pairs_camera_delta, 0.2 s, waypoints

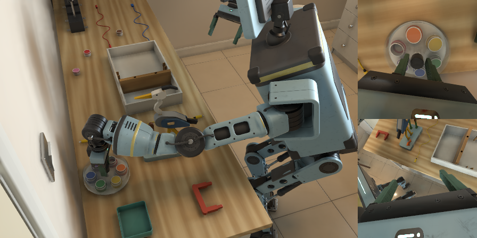R 182 -342 1461, -37 91 17, -80 -41 45, 110. L -269 178 1282, 1 71 70, -6 70 -71, 42. Base. Camera 1079, 0 -71 -70

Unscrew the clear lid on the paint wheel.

L: position x=+0 y=+0 z=+0 rotation rx=+0.1 ry=+19.3 rz=+19.6 | base forward=+0 left=+0 turn_left=+0.0
